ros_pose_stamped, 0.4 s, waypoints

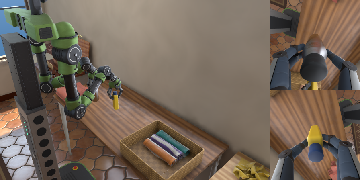R 443 -146 1053, 0 0 -100, -94 33 0, 29, tips 0 -22 145, 12 24 147, -12 24 146. L 386 57 1070, 0 0 -100, 97 25 0, 50, tips 0 34 145, 12 -34 146, -12 -32 146. Base. Camera -396 -1355 1920, 57 67 -48, 76 -65 1
right_pose: {position: {x: 0.4428, y: -0.1461, z: 1.0527}, orientation: {x: -0.577, y: 0.817, z: -0.001, w: 0.001}}
right_gripper: {position: 0.0292}
right_thumb: {thumb_x: 0.0000, thumb_y: -0.0225, thumb_z: 0.1454}
right_index: {index_x: 0.0115, index_y: 0.0241, index_z: 0.1466}
right_middle: {middle_x: -0.0115, middle_y: 0.0235, middle_z: 0.1464}
left_pose: {position: {x: 0.3859, y: 0.0574, z: 1.0702}, orientation: {x: 0.613, y: 0.790, z: -0.001, w: 0.000}}
left_gripper: {position: 0.0498}
left_thumb: {thumb_x: 0.0000, thumb_y: 0.0338, thumb_z: 0.1448}
left_index: {index_x: 0.0115, index_y: -0.0340, index_z: 0.1465}
left_middle: {middle_x: -0.0115, middle_y: -0.0323, middle_z: 0.1463}
base: {forward: 0.0000, left: 0.0000, turn_left: 0.000}

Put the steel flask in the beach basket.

right_pose: {position: {x: 0.4427, y: -0.1480, z: 1.0530}, orientation: {x: -0.577, y: 0.817, z: 0.000, w: 0.002}}
right_gripper: {position: 0.0141}
right_thumb: {thumb_x: 0.0000, thumb_y: -0.0141, thumb_z: 0.1431}
right_index: {index_x: 0.0115, index_y: 0.0166, index_z: 0.1447}
right_middle: {middle_x: -0.0115, middle_y: 0.0159, middle_z: 0.1444}
left_pose: {position: {x: 0.3859, y: 0.0554, z: 1.0717}, orientation: {x: 0.613, y: 0.790, z: 0.000, w: -0.001}}
left_gripper: {position: 0.0351}
left_thumb: {thumb_x: 0.0000, thumb_y: 0.0152, thumb_z: 0.1404}
left_index: {index_x: 0.0115, index_y: -0.0181, index_z: 0.1434}
left_middle: {middle_x: -0.0115, middle_y: -0.0165, middle_z: 0.1431}
base: {forward: 0.0008, left: -0.1109, turn_left: 0.003}
